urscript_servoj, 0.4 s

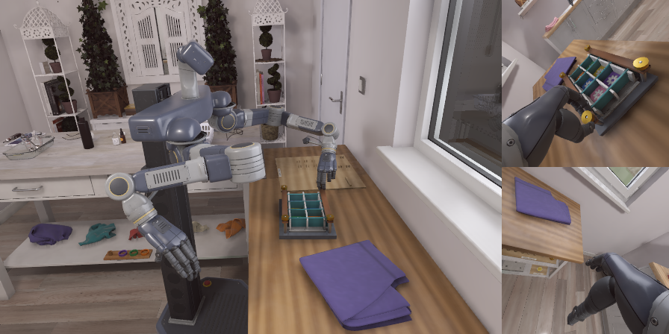R joints 45 102 89 111 -76 -114 -135, 140 -526 203, 0 0 -100, 96 -27 0, 96, tips 15 -12 123, 21 106 124, 4 106 125, -13 107 122, -28 104 102. L joints 44 81 -94 69 122 -73 -80, 512 162 93, 0 -4 -100, 14 99 -4, 18, tips 17 -31 124, 24 -64 125, 5 -63 125, -10 -43 56, -22 -42 51. Torso joints 532. Base. Camera 474 -1163 755, -18 90 -40, 98 18 -5
servoj([0.7768, 1.7729, 1.5615, 1.9340, -1.3214, -1.9937, -2.3532]) # right
rq_move(0) # right
set_thumb([0.015, -0.012, 0.123]) # right
set_index([0.021, 0.106, 0.124]) # right
set_middle([0.004, 0.106, 0.125]) # right
set_ring([-0.013, 0.107, 0.122]) # right
set_little([-0.028, 0.104, 0.102]) # right
servoj([0.7598, 1.4197, -1.6377, 1.1993, 2.1319, -1.2790, -1.4047]) # left
rq_move(208) # left
set_thumb([0.017, -0.031, 0.124]) # left
set_index([0.024, -0.064, 0.125]) # left
set_middle([0.005, -0.063, 0.125]) # left
set_ring([-0.010, -0.043, 0.056]) # left
set_little([-0.022, -0.042, 0.051]) # left
set_torso([0.532])
set_base([0.000, 0.000, 0.0000])

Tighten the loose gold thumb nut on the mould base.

servoj([0.7796, 1.7708, 1.5642, 1.9341, -1.3194, -1.9927, -2.3558]) # right
servoj([0.3458, 1.4541, -1.6548, 0.7060, 2.0779, -1.8749, -2.2405]) # left
rq_move(247) # left
set_thumb([0.016, -0.055, 0.115]) # left
set_index([0.022, -0.052, 0.121]) # left
set_middle([0.005, -0.051, 0.120]) # left
set_ring([-0.011, -0.043, 0.055]) # left
set_little([-0.021, -0.041, 0.051]) # left
